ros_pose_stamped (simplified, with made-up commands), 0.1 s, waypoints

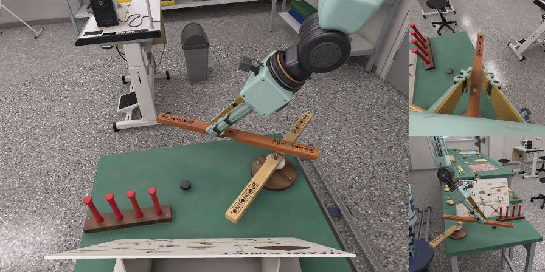R 638 -584 146, 55 -31 -77, -49 -87 0, 29. Camera 718 -30 623, -5 -73 -68, -99 12 -5
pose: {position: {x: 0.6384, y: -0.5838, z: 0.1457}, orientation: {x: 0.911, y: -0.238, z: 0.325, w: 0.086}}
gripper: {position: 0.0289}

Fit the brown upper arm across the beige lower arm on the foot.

pose: {position: {x: 0.5725, y: -0.5509, z: 0.1440}, orientation: {x: 0.891, y: -0.318, z: 0.306, w: 0.111}}
gripper: {position: 0.0202}
